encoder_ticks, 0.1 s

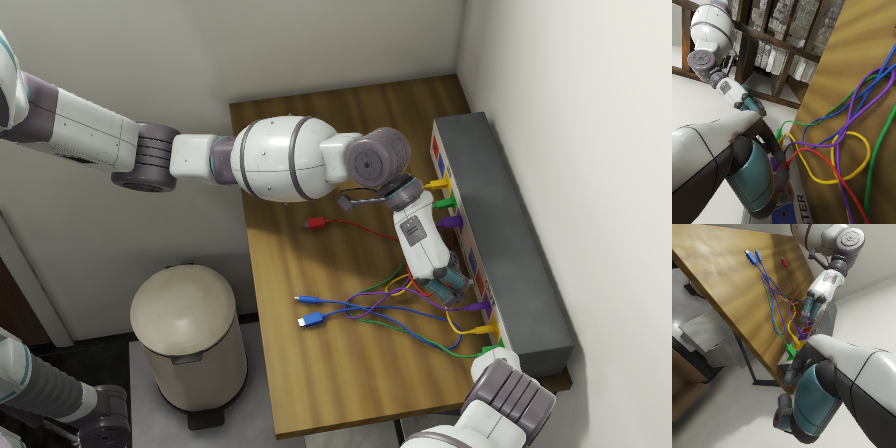R joints 90 53 -90 96 86 -45 -60, 753 -225 93, 44 -18 -88, 1 98 -19, 5, tips 24 40 133, 26 77 135, 9 54 93. L joints 39 20 -25 99 61 -60 -79, 737 19 56, 61 -19 -77, 9 98 -18, 1, tips 24 -42 133, 27 -71 136, 9 -56 78. Torso joints 533. Base. Camera 418 -640 1205, 10 58 -81, 98 -18 -1
3073,2654,1027,3144,3028,1536,1369,5,24,40,133,26,77,135,9,54,93,2494,2280,1761,3173,2737,1366,1151,1,24,-42,133,27,-71,136,9,-56,78,533,0,0,2048

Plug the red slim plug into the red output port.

3072,2653,1027,3143,3029,1536,1369,5,24,40,133,26,77,135,9,54,93,2505,2276,1760,3161,2738,1349,1174,0,25,-47,132,28,-66,133,9,-56,78,533,0,0,2048
